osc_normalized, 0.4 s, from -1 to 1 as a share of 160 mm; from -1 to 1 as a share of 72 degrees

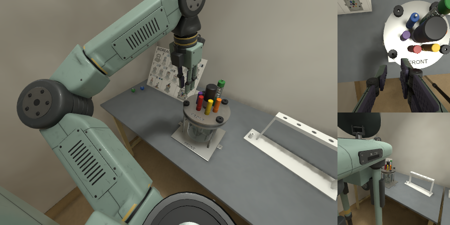R 628 120 1098, 14 -6 -99, -39 -92 0, 25. Base. Head 22 45. Camera 231 29 1352, 66 26 -70, 37 -93 0

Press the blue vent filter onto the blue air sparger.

[0.000, 0.000, 0.000, 0.000, 0.000, 0.000, 0.60, 0.425, 0.373, 0.003, 0.000, 0.000]
